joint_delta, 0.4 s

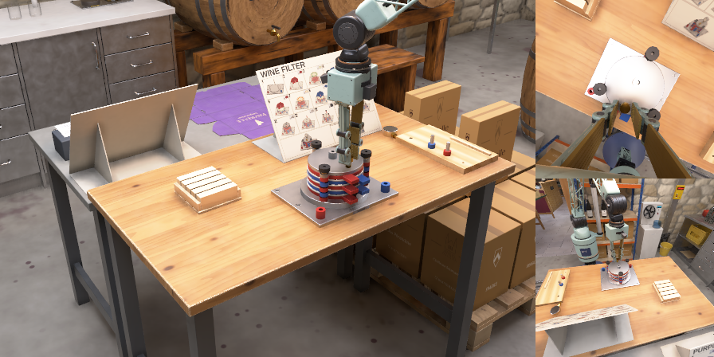R joints -26 28 103 0 49 -172, 688 322 137, 0 0 -100, 31 -95 0, 33. Torso joints 40. Camera -432 1355 899, 72 -49 -48, -57 -82 -2

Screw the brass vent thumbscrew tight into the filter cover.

R500500500501500501482
